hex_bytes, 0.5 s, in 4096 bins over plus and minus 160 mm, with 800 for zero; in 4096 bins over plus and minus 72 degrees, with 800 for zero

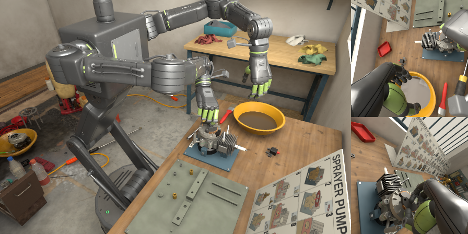R 112 533 669, -11 97 -20, 27 -17 -95, 7, tips 18 31 107, 18 60 108, 7 45 67, -10 42 59, -21 40 53. L 275 438 770, -5 89 46, -23 -46 86, 59, tips 14 -10 124, 21 -84 125, 4 -84 125, -13 -83 121, -28 -85 109. Base. Camera 1476, -1 60 80, 100 2 0

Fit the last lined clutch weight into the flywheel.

80B7EA7B78597007C7F91800800800800800800800800800800800800800800800800800800800800800641800800800800800800800800800800800800800800800800800800
